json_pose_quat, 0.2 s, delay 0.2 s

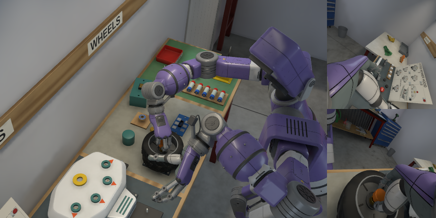R 483 77 969, 0 0 -100, -52 85 1, 26, tips 15 25 124, 24 67 126, 6 66 125, -10 42 56. L 457 441 1249, 86 14 -50, 31 -91 28, 96, tips 15 12 123, 21 -106 124, 4 -106 125, -13 -107 122. Base. Camera 370 1076 2149, 9 -71 -70, -98 -19 7
{"right": {"position": [0.483, 0.077, 0.969], "rotation": [0.002, 0.271, -0.963, -0.002], "gripper": 0.026, "thumb": [0.015, 0.025, 0.124], "index": [0.024, 0.067, 0.126], "middle": [0.006, 0.066, 0.125], "ring": [-0.010, 0.042, 0.056]}, "left": {"position": [0.457, 0.441, 1.249], "rotation": [0.041, 0.839, 0.208, 0.501], "gripper": 0.096, "thumb": [0.015, 0.012, 0.123], "index": [0.021, -0.106, 0.124], "middle": [0.004, -0.106, 0.125], "ring": [-0.013, -0.107, 0.122]}, "base": [0.000, 0.000, 0.000]}

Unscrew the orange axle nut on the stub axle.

{"right": {"position": [0.481, 0.077, 0.969], "rotation": [0.001, 0.299, -0.954, -0.003], "gripper": 0.012, "thumb": [0.017, 0.045, 0.119], "index": [0.023, 0.058, 0.123], "middle": [0.006, 0.057, 0.122], "ring": [-0.010, 0.041, 0.057]}, "left": {"position": [0.456, 0.441, 1.249]}}
